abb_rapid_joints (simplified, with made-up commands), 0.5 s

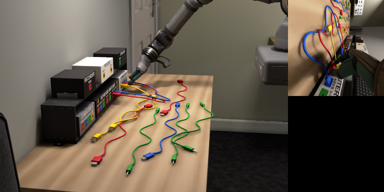R joints 17 69 -1 70 -101 -50 -2, 634 -39 801, 66 1 -75, -1 100 1, 5, tips 13 28 104, 14 53 105, 6 37 52. Torso joints 580. Base. Camera 320 1387 1165, 17 -95 -28, -98 -18 -1
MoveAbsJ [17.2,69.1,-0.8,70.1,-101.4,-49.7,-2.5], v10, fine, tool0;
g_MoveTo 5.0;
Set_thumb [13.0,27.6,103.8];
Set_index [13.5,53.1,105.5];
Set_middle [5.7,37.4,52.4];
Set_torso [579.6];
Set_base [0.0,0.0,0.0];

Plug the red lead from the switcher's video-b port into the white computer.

MoveAbsJ [18.1,66.8,0.0,75.2,-99.8,-48.9,-6.1], v50, fine, tool0;
g_MoveTo 0.0;
Set_thumb [13.1,35.4,101.8];
Set_index [13.8,43.8,102.8];
Set_middle [5.6,37.5,52.3];
Set_base [0.0,0.1,0.0];
